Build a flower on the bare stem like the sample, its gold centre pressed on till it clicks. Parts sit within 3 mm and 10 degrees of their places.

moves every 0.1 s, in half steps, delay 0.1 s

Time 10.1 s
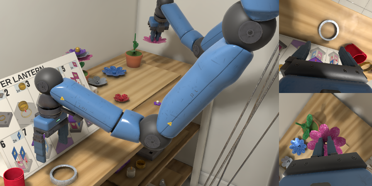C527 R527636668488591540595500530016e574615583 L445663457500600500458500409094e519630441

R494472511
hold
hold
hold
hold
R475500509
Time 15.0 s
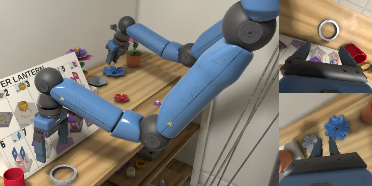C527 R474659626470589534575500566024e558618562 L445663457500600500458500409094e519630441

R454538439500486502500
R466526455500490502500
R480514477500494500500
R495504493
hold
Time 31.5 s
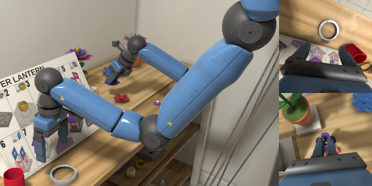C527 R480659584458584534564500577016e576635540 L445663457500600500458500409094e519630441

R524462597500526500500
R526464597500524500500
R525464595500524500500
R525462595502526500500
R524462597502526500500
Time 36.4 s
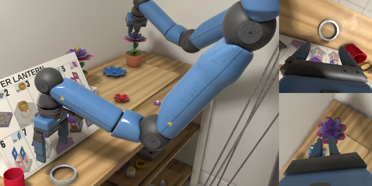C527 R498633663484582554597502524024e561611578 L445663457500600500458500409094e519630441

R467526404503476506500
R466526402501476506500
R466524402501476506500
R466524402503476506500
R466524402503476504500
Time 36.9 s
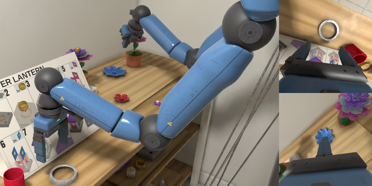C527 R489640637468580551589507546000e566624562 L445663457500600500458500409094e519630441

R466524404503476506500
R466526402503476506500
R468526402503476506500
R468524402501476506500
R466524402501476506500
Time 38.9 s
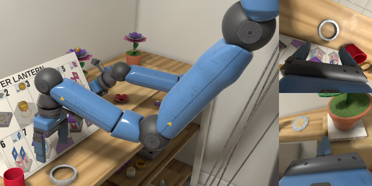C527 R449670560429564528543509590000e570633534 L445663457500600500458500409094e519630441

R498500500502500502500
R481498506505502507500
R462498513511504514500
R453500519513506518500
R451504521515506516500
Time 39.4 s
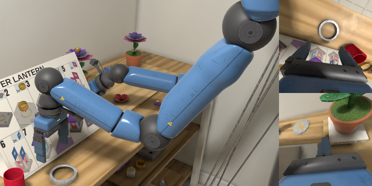C527 R445670562426559532544507589000e568632534 L445663457500600500458500409094e519630441

R457504520515506514500
R465504519510506510500
R472508515507504507500
R478510514
R486512511502502502500
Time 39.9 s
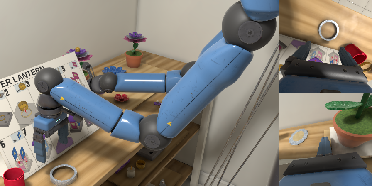C527 R434671567422546542548503588000e557625534 L445663457500600500458500409094e519630441

R489512506
R494510503
hold
hold
hold
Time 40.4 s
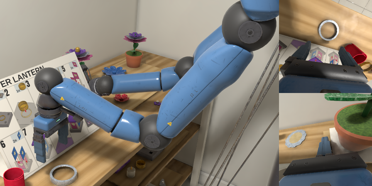C527 R431674568422545543549502587000e552622535 L445663457500600500458500409094e519630441

hold
R513500492498500498500
R523500484497500494500
R529500483497498492500
R529500483495498493500
R531502482490498492500
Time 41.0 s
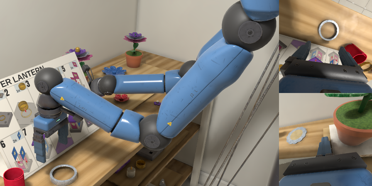C527 R435674566423549542549502587000e558626534 L445663457500600500458500409094e519630441

R533504480488494490500
R535506481489492486500
R538506483489490484500
R538506485491490483500
R536500487493490483500
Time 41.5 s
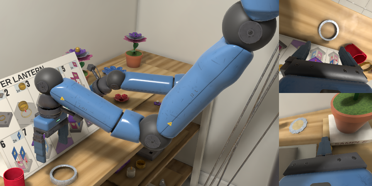C527 R446675560428562531543506590000e568632534 L445663457500600500458500409094e519630441

R537502489497490482500
R533498492498492486500
R522484496498494486500
R512470500497498484527
R513472496496500480500
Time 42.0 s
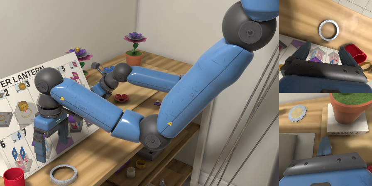C527 R454674558435572524537503593000e571633534 L445663457500600500458500409094e519630441

R521484490494498477500
R528492487491498473500
R532494486491498473500
R528494487494498477500
R521496490495500483500
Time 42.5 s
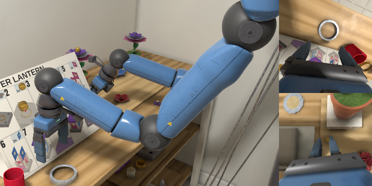C527 R460669556452586518536501593027e567631535 L445663457500600500458500409094e519630441

R511496494498500490500
hold
R500500500
hold
R498502502
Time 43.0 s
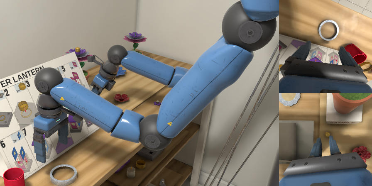C527 R463669554459590516536499593027e565630535 L445663457500600500458500409094e519630441

R493516507500504500500
R488528514500508500500
R488532514500508500500
R490528512
R493524507500502500500
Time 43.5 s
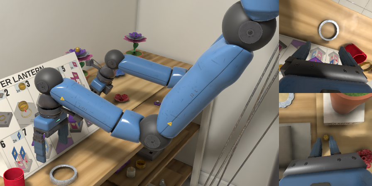C527 R460675557460590518540499592027e563629535 L445663457500600500458500409094e519630441

R497522505
R498512502
hold
hold
R500500500500500500486
hold
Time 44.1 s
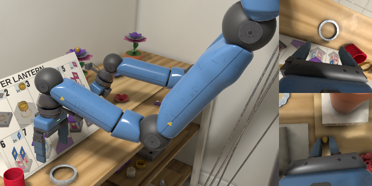C527 R459678558460590518540499591027e562628536 L445663457500600500458500409094e519630441

hold
hold
hold
hold
R510478500500500500491
R521458504500502500491
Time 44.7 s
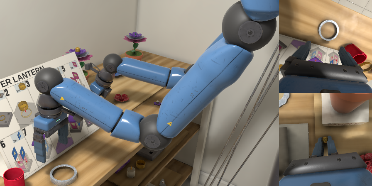C527 R460677558460590518540499591018e562629536 L445663457500600500458500409094e519630441

R530452531500508500491
R537456560500516500500
R540460576498520500500
R542462584500522500500
R540460588500522500500
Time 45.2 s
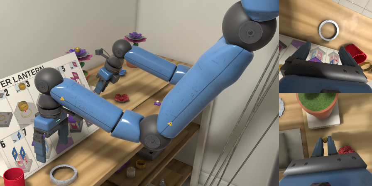C527 R469666571462590522551500586018e566631539 L445663457500600500458500409094e519630441

R540460588500520500500
R540460588502520500500
R538462589502522500500
R537462591500522500500
R533464592500522500500
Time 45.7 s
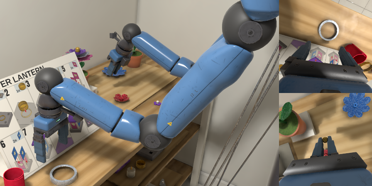C527 R480655596467590530568500574018e568630546 L445663457500600500458500409094e519630441

R531464592500520500500
R529464592502520498500
R527464595502522500500
R527464595500522500500
R527466595500520500500
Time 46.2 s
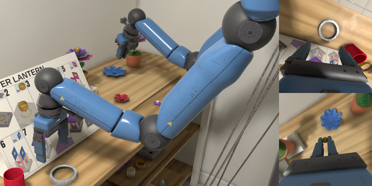C527 R488646621474590536581500559018e564625558 L445663457500600500458500409094e519630441

R525466593500520500500
R523466593500522500500
R523464593502522500500
R521464594502520500500
R521466592500520500500
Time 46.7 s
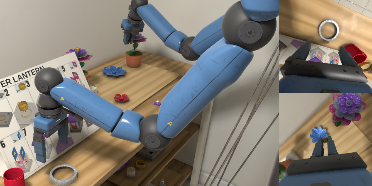C527 R494636647482590540591500542018e560614572 L445663457500600500458500409094e519630441

R518472576500516500500
R512480555502512502500
R505488530502506502500
hold
hold
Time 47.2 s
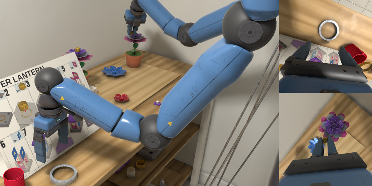C527 R498631663486590542595500531018e558604583 L445663457500600500458500409094e519630441

hold
hold
hold
R510500521
R518500542
R522498557
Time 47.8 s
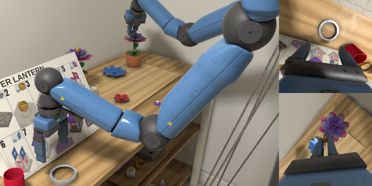C527 R499631666486590542595500531018e558602585 L445663457500600500458500409094e519630441

R525500559
R518506542
R508510521500500500500
R503512508
R502514502
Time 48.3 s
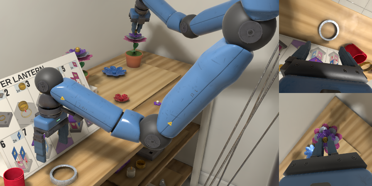C527 R503633676486590542595500531018e560597591 L445663457500600500458500409094e519630441

R502516500
R500512500
R500508500
hold
hold
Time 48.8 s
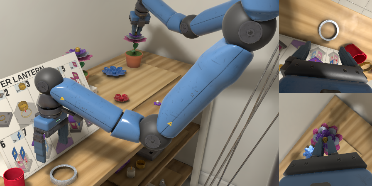C527 R503635677486590542595500531018e560597590 L445663457500600500458500409094e519630441

hold
R500508500
R500514500
R500518500
R500522500
hold
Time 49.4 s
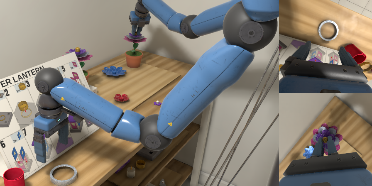C527 R503635677486589543595500531018e560597590 L445663456500600500458500409094e519630441

hold
R500512500
R500502500496500499510
R500500500498500498509
hold
hold
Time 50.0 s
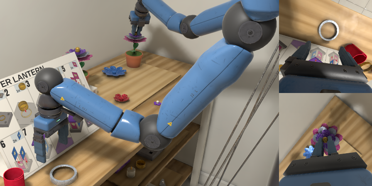C527 R503635677486590542595500531018e560597590 L445663457500600500458500409094e519630441

hold
hold
R500496500
R500484500
R499472504
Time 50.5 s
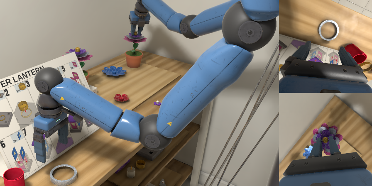C527 R503635677486590542595500531027e560597590 L445663457500600500458500409094e519630441

R496472513
R495482519
R496490513
hold
R500500500
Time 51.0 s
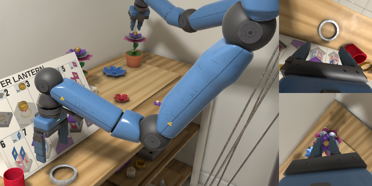C527 R502630680486590542595500531027e559592593 L445663457500600500458500409094e519630441

R500500500500500500473
hold
hold
hold
hold
